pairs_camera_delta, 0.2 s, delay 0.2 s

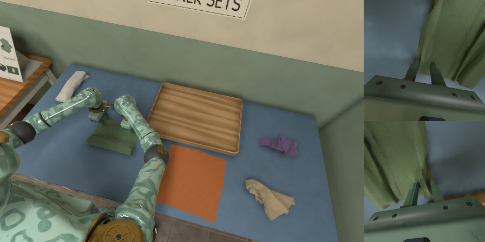R -256 40 974, -4 53 84, 24 -82 53, 31. L -414 -1 989, -3 51 86, -23 83 -51, 30. Base. Camera 874, 5 -53 -85

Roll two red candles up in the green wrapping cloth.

R: position x=-1 y=+3 z=+4 | L: position x=+1 y=+3 z=+5 | base forward=+0 left=+0 turn_left=+0.0
